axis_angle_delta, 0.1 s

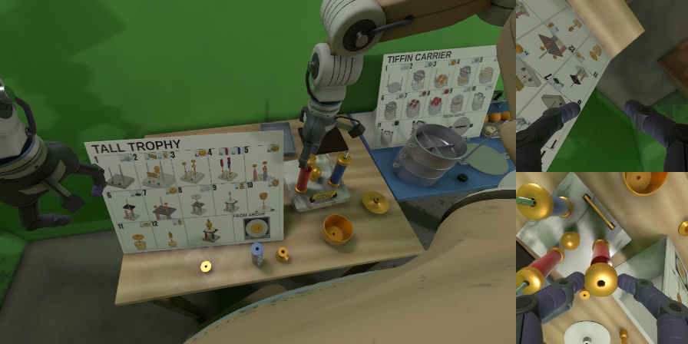R 346 -321 182, 0 0 -100, -50 87 0, 31, tips 0 -25 146, 0 22 146. L 394 139 270, 19 10 -98, -50 87 -1, 45, tips 0 31 146, 0 -30 146. Base. Camera 85 -37 623, 52 -28 -81, -48 -88 0

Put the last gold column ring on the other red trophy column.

right position: 0.0 0.1 -0.5; gripper: 1.6; thumb: 0.0 0.8 -0.2; index: 0.0 -1.0 -0.3
left position: 0.0 0.0 0.0; gripper: 4.5; index: 0.0 0.0 0.0
base: 0.0 0.0 0.0
